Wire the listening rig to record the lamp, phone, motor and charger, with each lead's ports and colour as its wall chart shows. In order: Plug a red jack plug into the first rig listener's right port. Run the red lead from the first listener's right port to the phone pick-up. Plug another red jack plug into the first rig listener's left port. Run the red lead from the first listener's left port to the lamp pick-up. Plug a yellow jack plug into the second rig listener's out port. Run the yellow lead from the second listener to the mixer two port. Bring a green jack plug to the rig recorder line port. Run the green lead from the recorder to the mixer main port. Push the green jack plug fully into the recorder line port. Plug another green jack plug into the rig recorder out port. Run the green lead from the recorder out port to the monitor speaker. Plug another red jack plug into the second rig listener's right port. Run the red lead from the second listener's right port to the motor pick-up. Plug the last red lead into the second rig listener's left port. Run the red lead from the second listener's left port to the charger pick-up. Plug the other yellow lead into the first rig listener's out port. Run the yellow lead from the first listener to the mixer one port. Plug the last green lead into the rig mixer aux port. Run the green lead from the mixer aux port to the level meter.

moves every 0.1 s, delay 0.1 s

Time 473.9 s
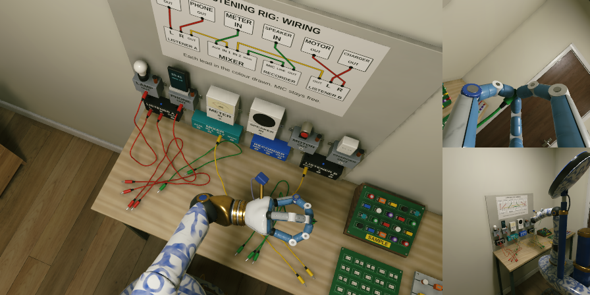C568 R554699288595472486476464410008t500487632i509504631m489506632e461687231

R504447505489489493500e469504485
R504452505494493496500
R503458504497496498500i492496495
R503462504
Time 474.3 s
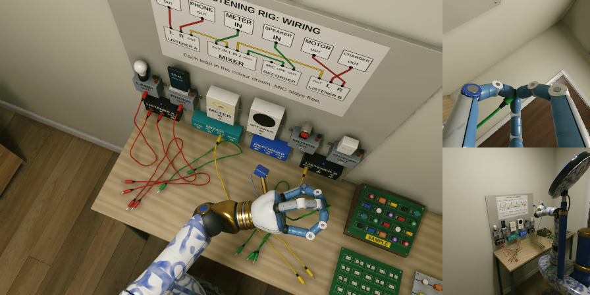C568 R555677291593463502484454413007t500487632i509504631m488506632e449688224

R503466503
R503469503
R502473503500499499500
R501476503t499508494i495498497m512491489
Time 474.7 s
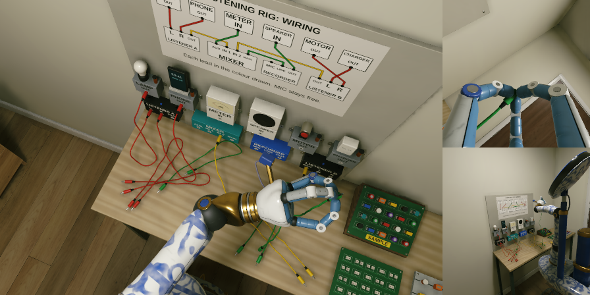C568 R556662292593463504485453413008t500487632i509504631m488506632e449688224

R501478502t499506495i498499499m510492491
R502480502t499507495
R502483502t499507495m511491490
R501485501t499507495
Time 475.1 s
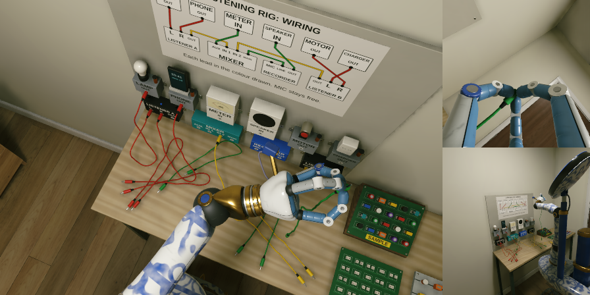C568 R557653293593463504485453413008t500487632i509504631m489506632e451687225

R500487501
R501488501
R501489502
R501489501
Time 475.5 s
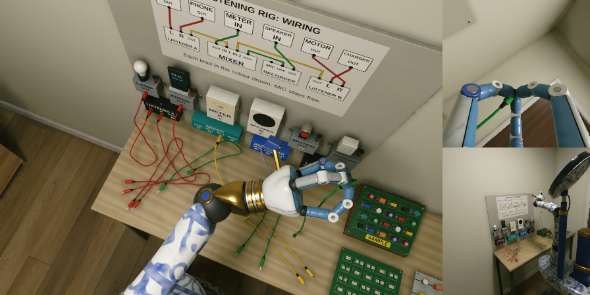C568 R558647294593463504485453413008t500487632i509504631m489506632e453687226

R500492501i498500500
R500496500
hold
hold
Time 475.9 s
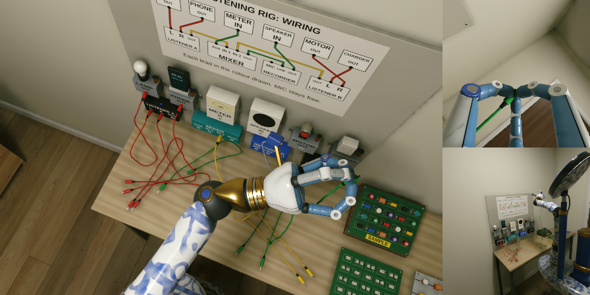C568 R558644294593463504485453413008t500487632i509504631m489506632e454687226

hold
hold
hold
hold
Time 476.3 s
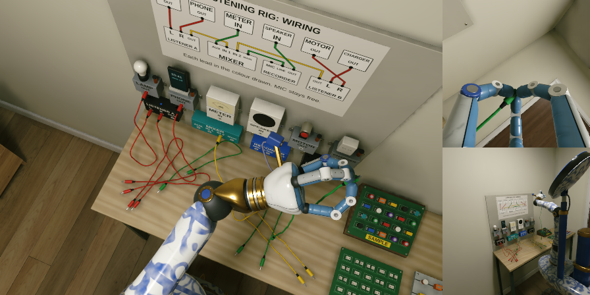C568 R558644294593462504485453413008t500487632i509504631m489506632e454687226

hold
hold
hold
Ri499500500m511490489
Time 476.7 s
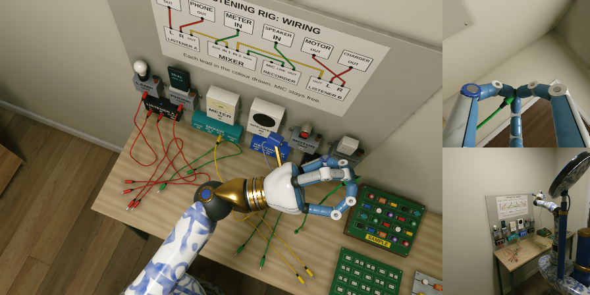C568 R558644294593462504485453413008t500487632i509504631m489506632e454687226

hold
hold
hold
hold
